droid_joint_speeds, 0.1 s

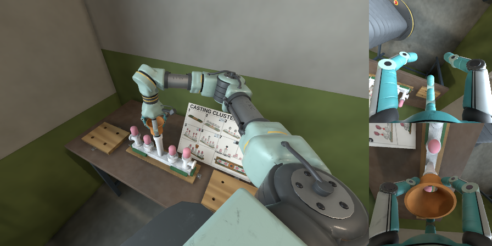R joints 86 41 -83 94 -132 117 100, 532 -234 247, 0 0 -100, -6 100 0, 50, tips 0 -33 146, 28 17 146, -29 16 146. L joints 96 70 -82 117 -127 127 86, 400 371 322, 0 0 -100, 11 99 0, 63, tips 0 40 146, 34 -19 146, -34 -20 146. Torso joints 504. Base. Head -38 42. Camera 92 -51 696, 58 -46 -67, -62 -79 0

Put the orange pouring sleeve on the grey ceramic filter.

[-0.03, 0.00, 0.00, -0.02, -0.01, -0.03, 0.00, 0.76, 0.000, 0.000, 0.000, 0.000, 0.000, 0.000, 0.000, 0.000, 0.000, 0.00, 0.00, 0.00, 0.00, 0.00, 0.00, 0.00, 0.56, 0.000, 0.000, 0.000, 0.000, 0.000, 0.000, 0.000, 0.000, 0.000, 0.000, 0.000, 0.000, 0.00, 0.00, 0.00]
